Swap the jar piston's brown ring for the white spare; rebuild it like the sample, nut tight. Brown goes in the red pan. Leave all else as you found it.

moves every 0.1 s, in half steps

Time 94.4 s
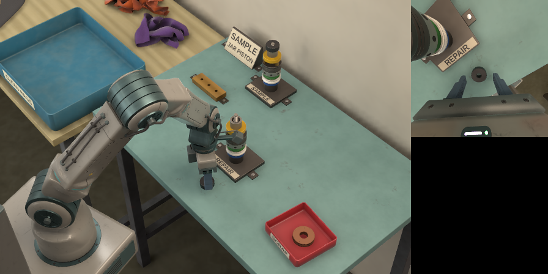C547 R483860545500600500514500401062e455735494

hold
hold
R503512500
R503524500
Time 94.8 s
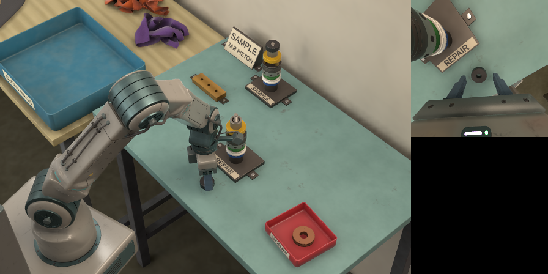C547 R484862545500600500514500401062e456736494

R503532500
R500528500
R500516500
hold
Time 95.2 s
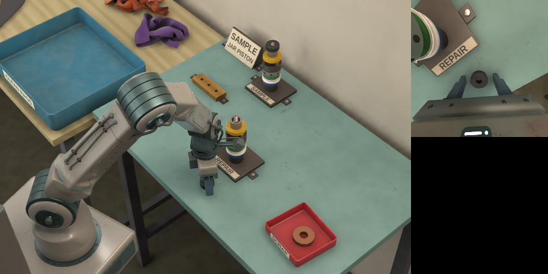C547 R484866545500600500514500401062e459738496

R500500500
R500500500500500500460
R500500500500500500460
R500500500500500500460
R500500500500500500490
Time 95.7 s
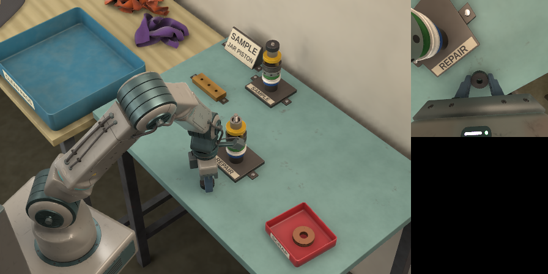C547 R484866545500600500514500401039e459738496

R500496500500500500490
R500482500500498500490
R500462500500494500500
R503428500500482500500
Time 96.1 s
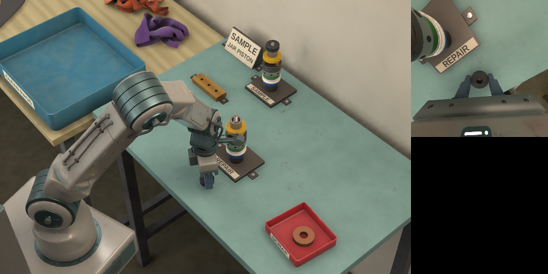C547 R484861545500600500517500402039e457737494

R504400502500472500500
R508382506500466500500e447466458
R510380512498466501500e451472466
R518382519498466501500e462480477
